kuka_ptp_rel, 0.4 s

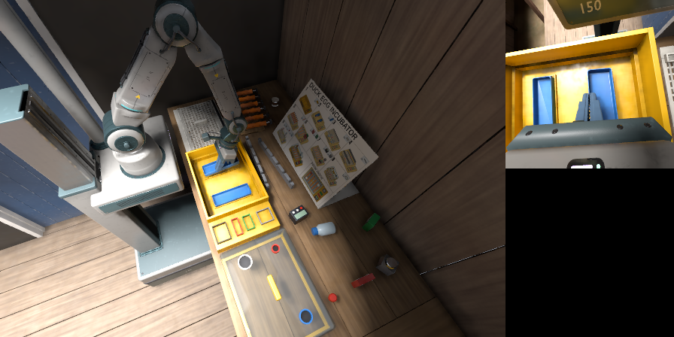R joints -1 34 -12 133 -6 37 -3, 320 -84 59, -42 -11 -90, -1 99 -11, 2. Torso joints 544. Base. Camera 246 -647 881, 20 51 -83, 93 -37 0

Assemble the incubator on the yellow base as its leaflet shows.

PTP_REL {A1 0.16, A2 0.92, A3 0.14, A4 -0.51, A5 0.08, A6 0.10, A7 -0.12}
GRIP(0.2)
